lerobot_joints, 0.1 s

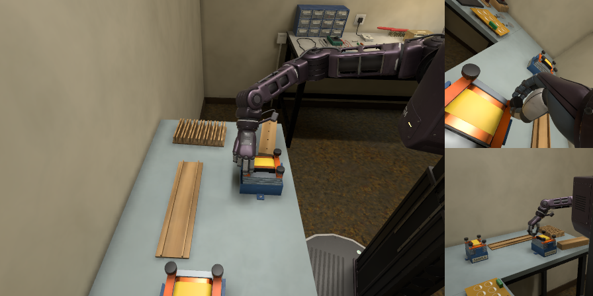R joints 77 9 -93 68 109 -56 -54, 490 119 114, 0 0 -100, -22 98 0, 17, tips 11 25 104, 21 53 105, 5 55 105, -8 34 54, -18 33 49. Torso joints 750. Base. Camera 382 652 662, 25 -71 -66, -94 -34 1
{"j1.pos": 76.9, "j2.pos": 8.9, "j3.pos": -92.7, "j4.pos": 68.0, "j5.pos": 109.1, "j6.pos": -55.6, "j7.pos": -53.6, "grip.pos": 21, "thumb_x.pos": 10.9, "thumb_y.pos": 24.8, "thumb_z.pos": 103.6, "index_x.pos": 20.7, "index_y.pos": 53.2, "index_z.pos": 105.1, "middle_x.pos": 4.8, "middle_y.pos": 55.3, "middle_z.pos": 105.2, "ring_x.pos": -8.4, "ring_y.pos": 33.9, "ring_z.pos": 53.7, "little_x.pos": -17.8, "little_y.pos": 33.1, "little_z.pos": 48.7, "t1.pos": 750.1, "forward.pos": 0.0, "left.pos": 0.0, "turn_left.pos": 0.0}

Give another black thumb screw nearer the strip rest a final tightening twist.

{"j1.pos": 80.0, "j2.pos": 12.3, "j3.pos": -98.2, "j4.pos": 76.9, "j5.pos": 102.3, "j6.pos": -44.9, "j7.pos": -33.4, "grip.pos": 1, "thumb_x.pos": 16.4, "thumb_y.pos": 53.6, "thumb_z.pos": 91.0, "index_x.pos": 17.6, "index_y.pos": 37.7, "index_z.pos": 98.9, "middle_x.pos": 4.3, "middle_y.pos": 38.9, "middle_z.pos": 97.5, "ring_x.pos": -8.4, "ring_y.pos": 33.9, "ring_z.pos": 52.6, "little_x.pos": -17.7, "little_y.pos": 33.1, "little_z.pos": 47.6, "t1.pos": 749.0, "forward.pos": 0.1, "left.pos": -0.1, "turn_left.pos": 0.0}
